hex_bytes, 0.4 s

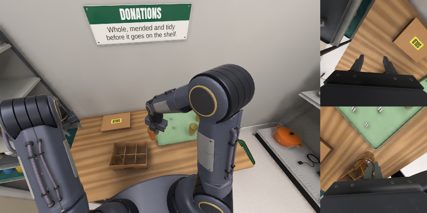R -21 596 351, -1 100 1, 89 1 -46, 5. L -505 607 365, 0 100 0, 74 0 68, 57. Base. Head -15 47. Camera 799, 0 74 68, 100 0 0

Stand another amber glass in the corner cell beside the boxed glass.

4A34938418057FE97BFFF8017FC8018008008007B7800800800800800
